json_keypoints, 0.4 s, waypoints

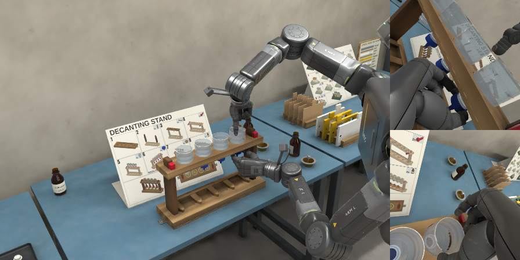R 473 -211 270, 0 0 -100, 5 -100 0, 44, tips 15 6 124, 15 87 126, 6 43 74, -10 40 65, -21 39 59. L 467 -202 169, 54 -84 1, -84 -54 2, 15, tips 15 -25 125, 16 -64 126, 7 -45 63, -11 -43 56, -22 -42 51. Base. Camera 339 1061 910, 20 -87 -45, -98 -20 -4
{"right": {"points": [472.8, -210.8, 390.3, 471.1, -178.9, 270.3, 474.2, -242.9, 270.3], "thumb": [14.5, 6.1, 124.0], "index": [14.7, 87.2, 125.6], "middle": [6.3, 43.0, 73.7], "ring": [-9.8, 40.2, 65.1], "little": [-21.5, 39.2, 59.0]}, "left": {"points": [402.1, -101.0, 168.0, 452.8, -211.1, 169.1, 482.1, -192.1, 168.5], "thumb": [15.0, -24.9, 124.6], "index": [15.7, -64.4, 125.7], "middle": [6.9, -45.1, 63.3], "ring": [-10.5, -42.6, 55.9], "little": [-21.9, -41.9, 50.9]}, "base": [0.0, 0.0, 0.000]}

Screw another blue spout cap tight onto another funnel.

{"right": {"points": [471.9, -210.5, 409.7, 470.2, -178.7, 289.7, 473.4, -242.4, 289.8], "thumb": [14.8, 5.4, 124.0], "index": [14.7, 87.4, 125.6], "middle": [6.3, 43.3, 73.5], "ring": [-9.8, 40.2, 65.7], "little": [-21.0, 39.7, 58.6]}, "left": {"points": [401.8, -100.7, 168.0, 458.8, -206.8, 168.9, 475.7, -195.8, 168.6], "thumb": [17.1, -46.0, 118.3], "index": [18.4, -43.4, 118.6], "middle": [6.9, -45.1, 63.2], "ring": [-10.2, -42.5, 56.0], "little": [-21.4, -41.5, 51.5]}}
